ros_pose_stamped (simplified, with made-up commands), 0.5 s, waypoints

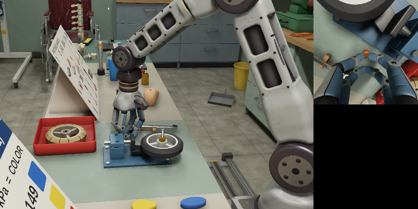R 700 -346 28, 0 0 -100, 84 54 1, 7, tips 18 -10 146, 18 13 146, -18 6 145, -18 -5 146. Camera 805 630 551, -18 -90 -39, -98 18 4
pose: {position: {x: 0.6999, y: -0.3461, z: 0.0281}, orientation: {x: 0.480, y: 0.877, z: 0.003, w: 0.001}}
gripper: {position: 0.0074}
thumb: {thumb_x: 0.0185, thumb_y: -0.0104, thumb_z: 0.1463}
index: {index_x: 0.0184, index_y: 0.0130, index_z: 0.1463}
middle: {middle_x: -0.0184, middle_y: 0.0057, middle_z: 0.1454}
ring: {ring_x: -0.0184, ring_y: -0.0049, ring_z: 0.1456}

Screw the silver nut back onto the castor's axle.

pose: {position: {x: 0.6999, y: -0.3461, z: 0.0535}, orientation: {x: 0.480, y: 0.877, z: 0.003, w: 0.001}}
gripper: {position: 0.0000}
thumb: {thumb_x: 0.0185, thumb_y: 0.0037, thumb_z: 0.1396}
index: {index_x: 0.0184, index_y: -0.0075, index_z: 0.1373}
middle: {middle_x: -0.0184, middle_y: -0.0116, middle_z: 0.1361}
ring: {ring_x: -0.0184, ring_y: 0.0116, ring_z: 0.1363}
